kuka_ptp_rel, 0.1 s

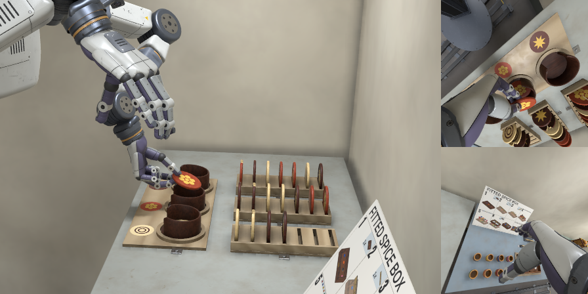R joints 74 46 -53 108 -124 95 -132, 587 -215 1217, 0 0 -100, 100 0 0, 96, tips 15 -12 123, 21 106 124, 4 106 125, -13 107 122, -28 104 102. L joints 49 66 -108 133 6 -77 -65, 355 313 896, 84 36 -40, 36 16 92, 2, tips 15 -37 124, 24 -53 126, 6 -54 125, -10 -43 56, -22 -42 51. Torso joints 819. Base. Camera 1105 -1005 1511, -40 85 -33, 90 44 2

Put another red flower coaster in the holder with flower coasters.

L: PTP_REL {A1 -0.63, A2 -0.27, A3 -0.10, A4 -1.02, A5 -0.76, A6 1.21, A7 0.62}
L: GRIP(0.0)
